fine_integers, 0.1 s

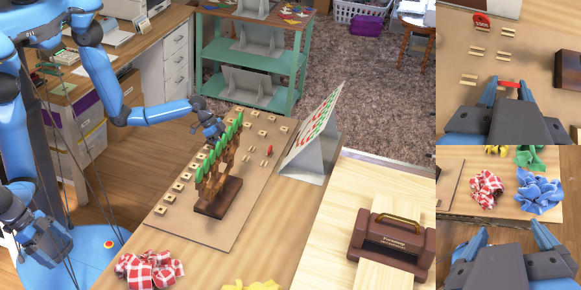R 389 -428 168, 61 16 -78, 26 -97 0, 94. L 584 376 59, 60 1 -80, 0 -100 -1, 45. Base. Camera 1136 -1088 1204, -30 75 -59, 92 39 3
38916,-42765,16750,-28596,-3757,-10105,9400,58392,37559,5904,-29747,15,-9924,4451,0,0,0

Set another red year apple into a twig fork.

38908,-42821,16726,-28589,-3753,-10105,9400,58708,33041,7796,-29745,45,-9916,3452,-5,-4,-1
